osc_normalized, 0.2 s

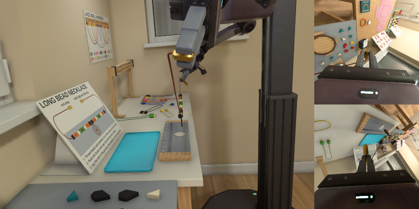R 306 -200 215, 44 72 -53, -61 68 42, 4. L 299 830 404, 30 72 -62, 0 66 76, 14. Base. Camera 305 1141 417, 11 -96 -24, -99 -9 -8

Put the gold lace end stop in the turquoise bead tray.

[-0.013, 0.000, -0.044, 0.000, 0.000, 0.000, 1.00, -0.006, 0.000, -0.031, 0.000, 0.000, 0.000, 0.85, 0.000, 0.000, 0.000]
